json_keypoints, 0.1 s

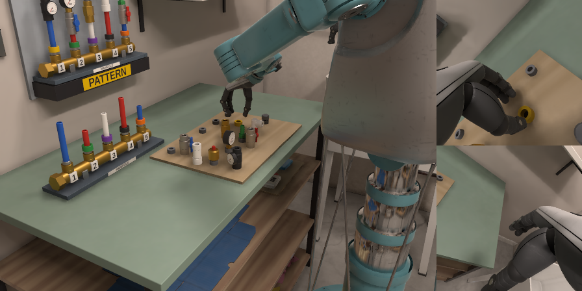R 378 -293 261, 0 0 -100, 100 0 0, 96, tips 15 -12 123, 21 106 124, 4 106 125. L 536 42 57, 0 0 -100, -94 -35 0, 37, tips 15 -21 125, 21 -73 126, 4 -73 126. Base. Camera -410 901 529, 70 -57 -42, -64 -77 -1
{"right": {"points": [378.0, -292.5, 380.9, 320.0, -292.6, 260.9, 436.0, -292.5, 260.9], "thumb": [15.0, -12.0, 123.1], "index": [21.2, 105.6, 124.3], "middle": [4.0, 106.3, 125.3]}, "left": {"points": [536.6, 42.8, 177.4, 509.4, 32.7, 57.5, 562.8, 52.3, 57.3], "thumb": [14.6, -20.8, 124.8], "index": [21.4, -72.7, 125.7], "middle": [3.6, -72.7, 125.7]}, "base": [0.0, 0.0, 0.000]}

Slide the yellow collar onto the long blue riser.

{"left": {"points": [534.9, 42.1, 150.4, 508.7, 32.1, 30.3, 562.0, 52.2, 30.5], "thumb": [14.8, -20.3, 124.8], "index": [21.4, -73.1, 125.7]}, "base": [-0.2, -0.1, 0.000]}
